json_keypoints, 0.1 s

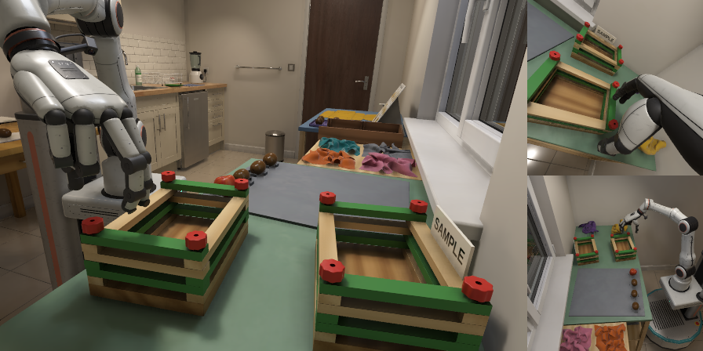R 369 -511 166, 0 -2 -100, 96 -28 1, 112, tips 22 2 176, 34 134 178, 9 136 178, -14 57 94, -30 56 85. Base. Camera 689 -908 347, -18 93 -32, 98 20 4
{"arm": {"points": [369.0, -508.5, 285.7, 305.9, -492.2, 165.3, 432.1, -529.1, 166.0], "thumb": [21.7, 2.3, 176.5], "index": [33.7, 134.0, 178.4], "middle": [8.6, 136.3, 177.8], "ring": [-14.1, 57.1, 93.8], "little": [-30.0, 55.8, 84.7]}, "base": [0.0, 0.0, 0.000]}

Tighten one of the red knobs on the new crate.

{"arm": {"points": [369.3, -485.7, 285.9, 315.2, -479.9, 166.0, 423.0, -492.7, 165.9], "thumb": [21.7, 17.3, 176.5], "index": [33.7, 123.0, 178.4], "middle": [8.6, 124.3, 177.8], "ring": [-14.3, 57.7, 93.0], "little": [-29.5, 55.8, 84.8]}, "base": [0.0, -0.2, 0.000]}
